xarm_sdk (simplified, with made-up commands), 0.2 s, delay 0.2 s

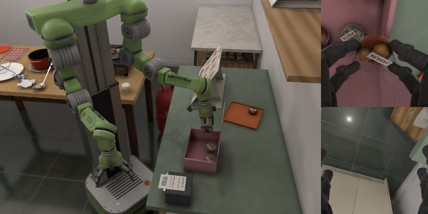R 482 -266 128, 5 -2 -100, 50 87 1, 126, tips 19 -74 146, 18 74 147, -18 74 146, -18 -74 147. L 529 278 118, 13 11 -99, -62 79 0, 40, tips 19 28 146, 18 -28 146, -18 -29 146, -18 28 146. Base. Camera 1226 -607 1098, -61 51 -61, 66 75 -4
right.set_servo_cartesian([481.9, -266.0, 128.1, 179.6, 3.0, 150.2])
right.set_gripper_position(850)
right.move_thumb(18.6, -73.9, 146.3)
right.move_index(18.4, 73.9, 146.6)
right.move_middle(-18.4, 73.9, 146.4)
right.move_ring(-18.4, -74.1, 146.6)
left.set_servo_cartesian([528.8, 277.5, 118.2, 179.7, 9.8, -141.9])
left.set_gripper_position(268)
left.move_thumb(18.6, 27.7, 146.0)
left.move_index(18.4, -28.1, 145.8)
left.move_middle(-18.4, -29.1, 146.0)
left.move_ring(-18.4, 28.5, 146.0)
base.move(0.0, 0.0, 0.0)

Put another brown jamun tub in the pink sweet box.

right.set_servo_cartesian([481.5, -266.4, 128.2, 179.5, 3.0, 150.2])
right.set_gripper_position(848)
right.move_thumb(18.6, -74.1, 146.5)
right.move_index(18.4, 74.2, 146.4)
right.move_middle(-18.4, 74.3, 146.0)
right.move_ring(-18.4, -74.3, 146.3)
left.set_servo_cartesian([570.5, 174.6, 107.1, 180.2, 13.3, -144.7])
left.set_gripper_position(169)
left.move_thumb(18.4, 18.2, 143.3)
left.move_index(18.4, -14.2, 142.1)
left.move_middle(-18.4, -14.3, 142.2)
left.move_ring(-18.4, 14.7, 142.4)
base.move(-0.2, 0.0, 0.0)
